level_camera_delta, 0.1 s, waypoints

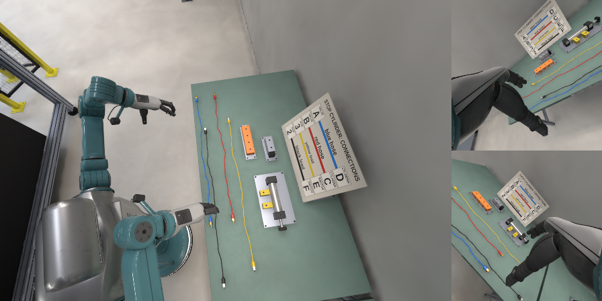R -120 653 50, 0 100 0, 94 0 33, 96, tips 15 -12 123, 21 106 124, 4 106 125. L -295 682 424, 0 100 0, -94 0 -33, 96, tips 15 12 123, 21 -106 124, 4 -106 125. Base. Camera 1006, -4 93 38, 100 4 0

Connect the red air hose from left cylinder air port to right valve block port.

R501501502500500500500 L501501502500500500500 B544575469
